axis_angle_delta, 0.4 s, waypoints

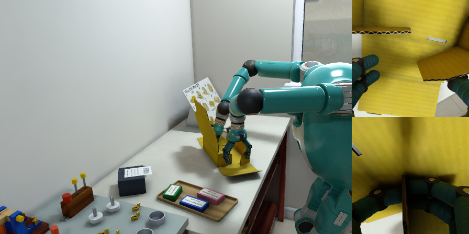R 536 -171 2, 31 8 -95, -3 100 8, 0, tips 0 -14 127, 12 2 126, -12 1 128. L 398 46 54, 1 0 -100, -86 -51 0, 83, tips 0 51 146, 12 -49 146, -12 -50 146. Base. Camera 394 1382 693, 20 -93 -30, -98 -18 -7

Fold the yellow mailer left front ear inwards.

right position: -0.4 -0.3 -2.1; rotation: 0.35 0.94 -0.02 1.3; thumb: 0.0 1.3 -0.6; index: 0.0 -0.9 -0.3; middle: 0.0 -0.9 -0.5
left position: 3.5 -5.0 0.0; rotation: 0.08 -0.19 -0.98 15.3; gripper: 8.3; thumb: 0.0 0.0 -0.1; index: 0.0 0.0 0.0; middle: 0.0 0.1 0.0
base: 0.0 -0.1 -0.1
